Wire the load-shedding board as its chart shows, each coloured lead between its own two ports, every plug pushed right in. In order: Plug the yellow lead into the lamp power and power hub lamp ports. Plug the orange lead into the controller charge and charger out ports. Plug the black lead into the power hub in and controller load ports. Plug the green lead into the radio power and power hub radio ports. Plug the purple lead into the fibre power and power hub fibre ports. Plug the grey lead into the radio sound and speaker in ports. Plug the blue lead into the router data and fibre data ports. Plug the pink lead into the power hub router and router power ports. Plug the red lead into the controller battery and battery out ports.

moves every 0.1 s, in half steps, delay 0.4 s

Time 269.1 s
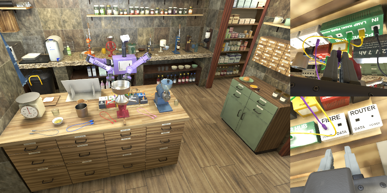C532 R397745695508584447401500486026e324679766 L439742690477578441593500464011e510675783

L499540483
L500526494
hold
hold
hold
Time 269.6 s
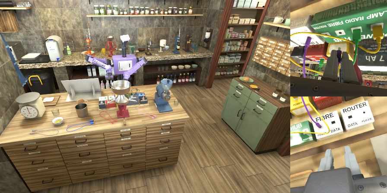C532 R394744697505585448400500490026e321679769 L435754676480576438595500469011e496688774

hold
hold
hold
hold
hold
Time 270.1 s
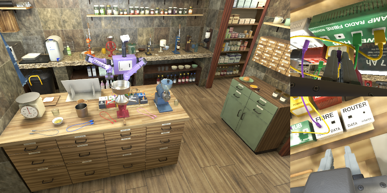C532 R394744697505585448400500491026e321679769 L435756676480575437595500469011e495689773

hold
hold
L500502500
L500508500
L500512500
L500514500
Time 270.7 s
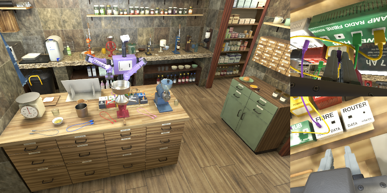C532 R394744697505585448400500491026e321679769 L435756676480575437595500469011e495689773

L500512500
L500512500
L500512500
L499512502
L501510504
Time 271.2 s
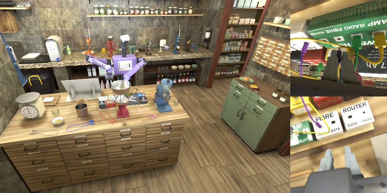C532 R394744697505585448400500491026e321679769 L435758676480575437595500469011e495690773

L501506509
L500502513
L502500515e510492503
L502500515
L502500515
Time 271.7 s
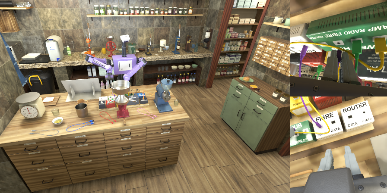C532 R394744697505585448400500491026e321679769 L435760676480575437595500469011e495691772

L501500511
hold
hold
L499502502
hold
